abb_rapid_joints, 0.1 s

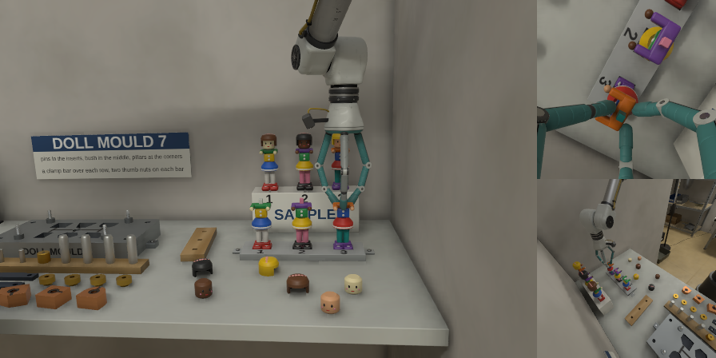R joints 35 95 -73 98 90 -52 22, 307 -669 109, -1 2 -100, 95 -32 -2, 20, tips 0 -20 199, 12 7 199, -14 7 199. Torso joints 531. Base. Camera -541 -339 344, 96 -20 -20, -21 -98 -3
MoveAbsJ [35.0,94.8,-73.4,97.7,89.6,-52.3,22.1], vmax, fine, tool0;
g_MoveTo 20.1;
Set_thumb [0.0,-19.7,199.5];
Set_index [11.8,7.1,199.1];
Set_middle [-14.0,7.4,198.8];
Set_torso [530.9];
Set_base [0.0,0.0,0.0];

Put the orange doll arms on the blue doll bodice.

MoveAbsJ [35.0,94.7,-73.5,97.8,89.4,-52.2,22.2], vmax, fine, tool0;
g_MoveTo 23.5;
Set_thumb [0.0,-21.7,199.5];
Set_index [13.8,8.1,199.1];
Set_middle [-16.0,8.4,198.9];
Set_base [0.1,0.1,0.0];
